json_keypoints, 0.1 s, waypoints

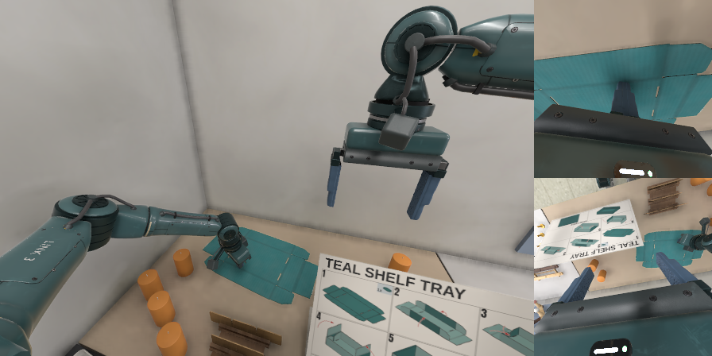R 411 -62 1268, 0 0 -100, 0 100 0, 110. L 545 250 866, 21 -5 -98, 49 87 7, 0. Base. Head 16 27. Camera 116 25 1446, 86 25 -45, 28 -96 0
{"right": {"points": [411.2, -61.8, 1388.4, 411.2, -126.6, 1268.4, 411.2, 3.4, 1268.5]}, "left": {"points": [519.5, 255.7, 983.1, 549.9, 258.8, 866.6, 540.1, 241.4, 865.3]}, "base": [0.0, 0.0, 0.000], "head": [0.284, 0.472]}

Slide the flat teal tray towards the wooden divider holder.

{"right": {"points": [412.0, -61.1, 1387.8, 411.9, -126.1, 1267.8, 411.9, 3.9, 1267.8]}, "left": {"points": [505.6, 261.5, 978.3, 534.6, 265.3, 861.5, 524.8, 247.9, 860.2]}, "base": [0.2, 0.1, 0.000]}
